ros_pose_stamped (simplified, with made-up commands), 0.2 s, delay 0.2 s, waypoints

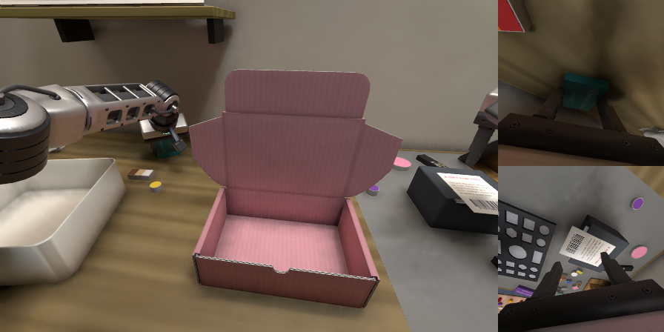R 444 -373 141, 16 -22 -96, 82 57 0, 70. L 719 287 20, 49 29 -82, -50 87 0, 60. Base. Head 3 32. Camera 130 6 330, 85 5 -53, 6 -100 0
right_pose: {position: {x: 0.4440, y: -0.3729, z: 0.1406}, orientation: {x: 0.459, y: 0.878, z: -0.062, w: 0.123}}
right_gripper: {position: 0.0697}
left_pose: {position: {x: 0.7192, y: 0.2870, z: 0.0196}, orientation: {x: -0.247, y: 0.922, z: 0.080, w: 0.289}}
left_gripper: {position: 0.0596}
base: {forward: 0.0000, left: 0.0000, turn_left: 0.000}
head: {pan: 0.058, tilt: 0.561}

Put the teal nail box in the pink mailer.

right_pose: {position: {x: 0.4327, y: -0.4082, z: 0.1341}, orientation: {x: 0.559, y: 0.819, z: -0.042, w: 0.120}}
left_pose: {position: {x: 0.6851, y: 0.2796, z: 0.0619}, orientation: {x: -0.251, y: 0.920, z: 0.080, w: 0.290}}
left_gripper: {position: 0.0589}
base: {forward: -0.0004, left: 0.0000, turn_left: 0.000}
head: {pan: 0.055, tilt: 0.562}
